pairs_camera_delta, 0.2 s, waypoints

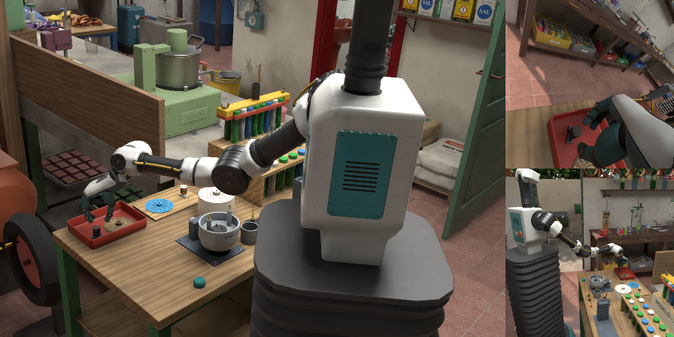R -435 138 1529, -7 90 43, -100 -7 -3, 28, tips 15 25 124, 23 69 126, 7 69 125, -10 40 66, -22 39 60. Base. Camera 881, 6 -90 -43

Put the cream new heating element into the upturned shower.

position x=+36 y=-32 z=+31 rotation rx=-0.6 ry=+7.6 rz=+3.6 grip=-3 thumb thumb_x=+0 thumb_y=+1 thumb_z=+0 index index_x=+0 index_y=-1 index_z=+0 middle middle_x=+0 middle_y=-1 middle_z=+0 ring ring_x=+0 ring_y=+1 ring_z=+0 little little_x=+0 little_y=+0 little_z=+0 | base forward=+0 left=+0 turn_left=+0.0
